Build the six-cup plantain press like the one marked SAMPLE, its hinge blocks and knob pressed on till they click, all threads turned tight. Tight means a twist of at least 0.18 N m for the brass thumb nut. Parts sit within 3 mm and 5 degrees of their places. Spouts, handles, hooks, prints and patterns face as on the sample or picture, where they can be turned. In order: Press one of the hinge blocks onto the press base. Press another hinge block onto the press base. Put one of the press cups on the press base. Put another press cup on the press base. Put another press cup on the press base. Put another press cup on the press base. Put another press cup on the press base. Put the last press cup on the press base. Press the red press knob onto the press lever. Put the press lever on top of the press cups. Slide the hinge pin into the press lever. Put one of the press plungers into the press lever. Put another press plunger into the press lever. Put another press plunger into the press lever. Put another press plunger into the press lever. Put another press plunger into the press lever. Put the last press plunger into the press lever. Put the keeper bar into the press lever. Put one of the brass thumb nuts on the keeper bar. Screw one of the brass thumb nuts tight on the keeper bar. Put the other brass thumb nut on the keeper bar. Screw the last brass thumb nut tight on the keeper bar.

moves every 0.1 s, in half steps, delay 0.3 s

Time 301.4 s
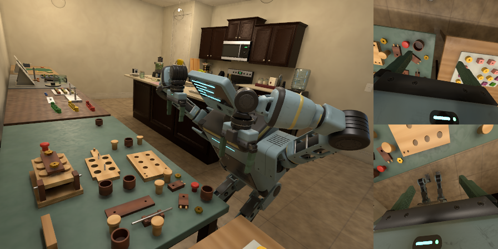C518 R494572492500600500445500583110e474549560 L550579404499600499555500417110e625538393

hold
R500496500 L500496500
R502488500e489510487 L500488500e502488502
R502476500e486506481 L502476500e504476504
R500468500e493486487 L502466500e504466504
R500458502500500502500e504468496 L502458502e501460506
R502450502e508458499 L500450502e501456508
R502452500e510456501 L500452500e501456508
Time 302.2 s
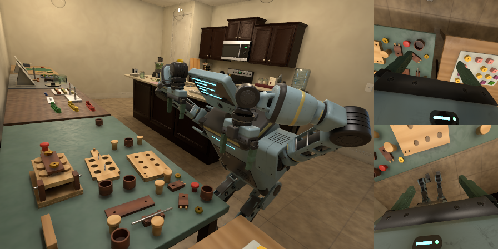C518 R494569492500600500445500583110e473550558 L550576404499600499555500417110e626536393

R500458498e508458503 L500458500e501458506
R498462500e506460503 L500462500500500500500e502460504
R500460500e506460503 L500460500e504460504
R500458500e508458503 L500458500e501458506
R500462500e506460505 L500462500e501460506
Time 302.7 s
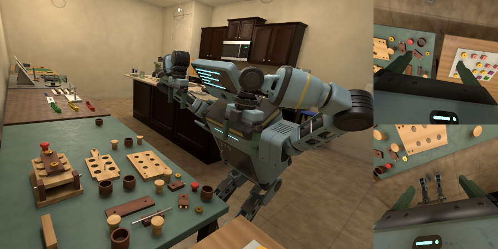C518 R494556492499600499445500583110e475539558 L550564405499600499555500417110e626524395

R500460500e506462503 L500462498e502460504
R500458500e506460503 L500458500e502458504
R500456500e508458503 L500456500498500502500e501456506
R500458500e508458503 L500458500e501458506
R500460500e506460503 L500460500500500500500e501458506
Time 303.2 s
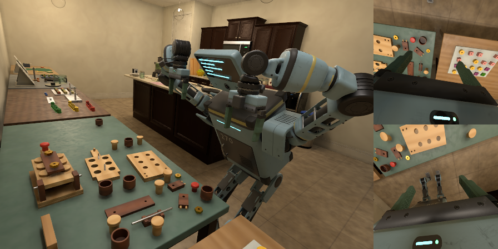C518 R494544492499600499445500583110e476528558 L550551405499600499555500417110e626513397

R500462500e506460503 L500460500e499458506
R500460500e506460503 L498460500e501458506
R500460500e506460503 L500460500e501458506
R500460500e506462503 L500462500e501458506
R500464500e506464503 L500464500e501458506
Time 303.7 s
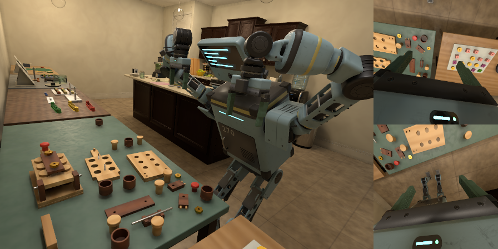C518 R494533492499600499445500583110e478516559 L550541405499600499555500417110e627501398

R498468500e504466502 L500468500e502458504
R498476498e503466506 L498476498e502458502
R498488498500500498500e502478504 L498490498500500498500e498472502
R496500498 L498500498
hold
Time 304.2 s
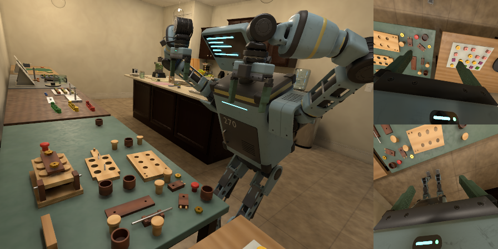C518 R494522492499600499445500583110e480506559 L550530405499600499555500417110e627489400

L500496500
hold
hold
B502499501
B510497505
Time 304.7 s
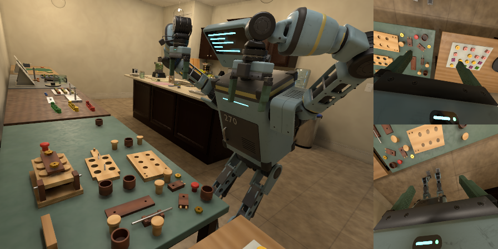C518 R494522492500600500445500583110e480503560 L550530404500600499555499417110e626486400

B524493511
B538488517
B549485522
B554484524
B553484524
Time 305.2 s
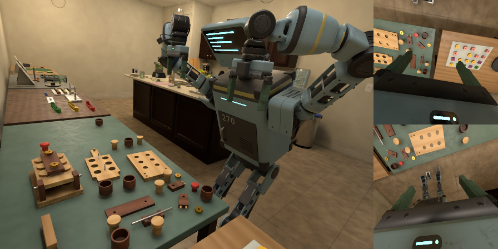C518 R491521489500600499443500582110e475503556 L548529403499600499556500417110e624486399

B547485522
B537488518
B524493512
B510498505
hold
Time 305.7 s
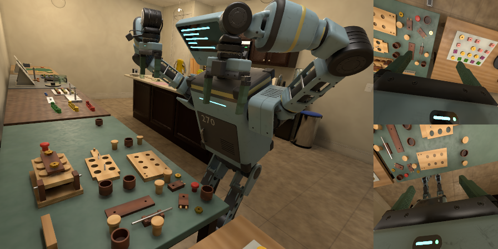C518 R464522470500600500436500577110e444503537 L529530389500600499563499423110e606486393

hold
hold
hold
hold
hold
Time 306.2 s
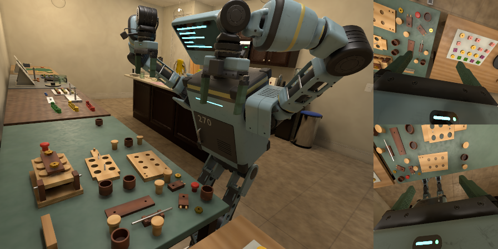C518 R461521466500600500435500576110e438503531 L527529386499600499565500424110e603486391

hold
hold
hold
hold
hold
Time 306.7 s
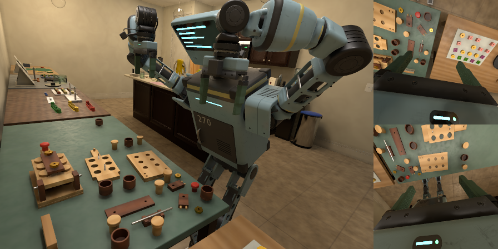C518 R460522466500600500435500576110e438503531 L526529386500600499565499424110e603486391

L504498498500496502500
L509496495500494502500
L511494491500490502500
L515494487500486504500
L519492486499484506500
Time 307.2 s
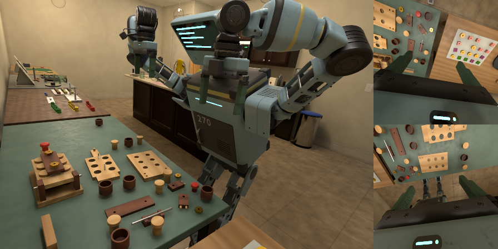C518 R460522466500600500435500576110e438503531 L527529386499600499566500425110e603486391

L524492484499480506500e530502507
L526492484499478506500e533500511
L528492482501474508500e537506507
L532490481501472510500e542510506
L534490479503470510500e546514506
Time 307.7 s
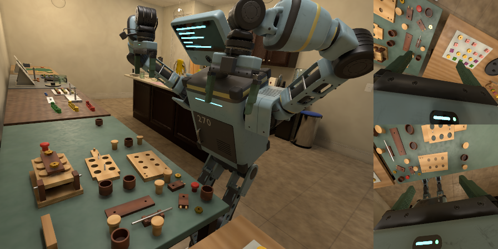C518 R460522466500600500435500576110e438503531 L532527382495600498577503436110e609487392

L536492479505468512500e548516506
L538496479505466512500e550520506
L540498481507464513500e550524506
L540500481509462515500e550530504
L538500483511462515500e550534504
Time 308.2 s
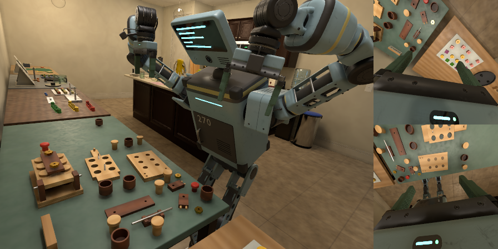C518 R460522466500600500435500576110e438503531 L541525376484599498591514461110e621490394

L535504485513462515500e548538502
L533510487515462515500e546544502
L529512489517462518500e544548500
L525514492518464518500e540552498
L518514496521466516500
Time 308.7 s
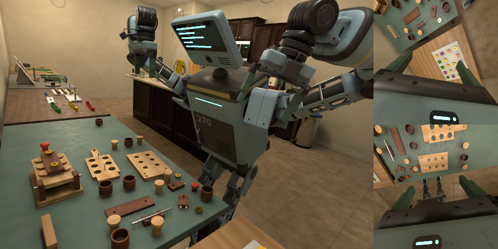C518 R460522466500600500435500576110e438503531 L552525372470595500595530498110e635499395

L510520499525466516500
L504520502527468516500
L498518504527472516500
L489518509527474514500e508558483
L481518514529476513500e500558480
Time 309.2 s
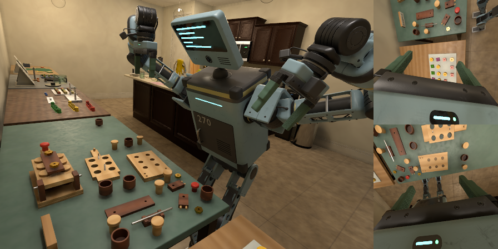C518 R460522466500600500435500576110e438503531 L557530370453588506583542537110e646514394

L472516520529480511500e490556475
L466514523529484509500e484554472
L459510526529486509500e475552468
L453514530530492507500e463550461
L443516531526502504500e450550455
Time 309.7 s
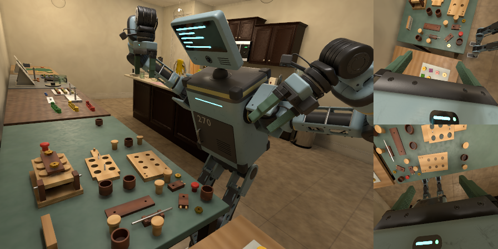C518 R460522466500600500435500576110e438503531 L552534374440578516566538565110e647531389

L431526532522512502500e434546452
L423536529516524499500e418538451
L421544527508534499500e408532454
L421552529500540498500e403528459
L423558531496544498500e405518467
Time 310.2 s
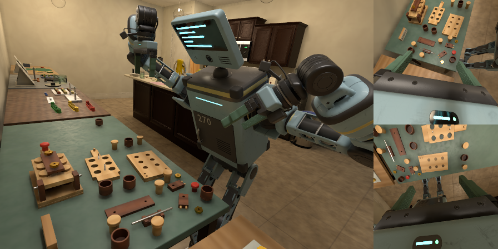C518 R460521466500600500435500576110e438502531 L537540381437569536566523572110e635544378

L425566533494546499500e404516475
L429566536492546499500e405510481
L434566542492548499500e405508487
L440566545490548499500e406506494
L446564545488546499500e408500500
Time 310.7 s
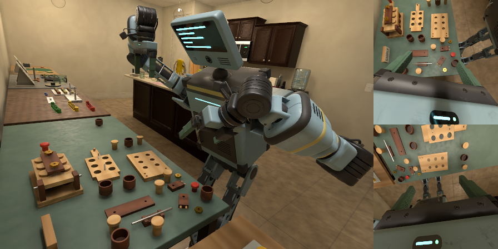C518 R460521466500600500435500576110e438503531 L515555390458571556589522539110e609551367

L454562548488544497500e411496506
L460560547488544497500e415494510
L464556543488544497500e421492513
L470556540488540497500e424492515
L475548536488538497500e432488518
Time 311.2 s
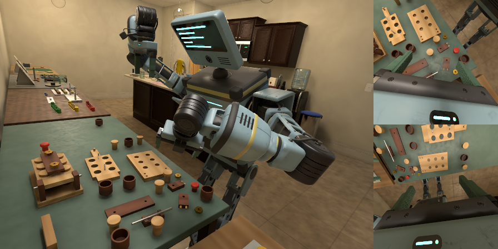C518 R460521466500600500435500576110e438503531 L500573402487578562598521494110e583552366

L481544532488536497500e436486520
L483542529488534495500e440488523
L486538523488532495500e446488523
L488534519490530497500e452486522
L493530515490526497500e458488520
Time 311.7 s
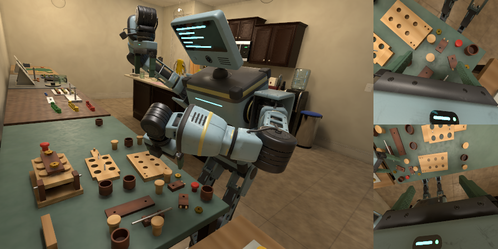C518 R460522466500600500435500576110e438503531 L492588412512584553589515456110e562549370

L495524512490524497500e462490521
L493520509492522497500e466488521
L495518508494518497500e470490517
L495516506494514497500e477494514
L498512504494512497500e481494512
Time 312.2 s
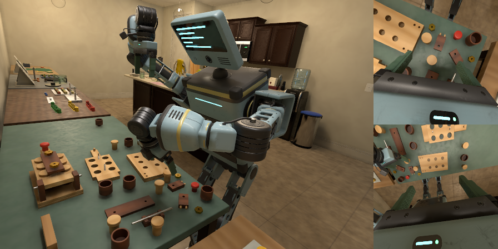C518 R460521466500600500435500576110e438503531 L490595416527587541576507435110e549546376

L498508502496510498500e485494511
L500506502498506498500
hold
hold
L506512503500500500460
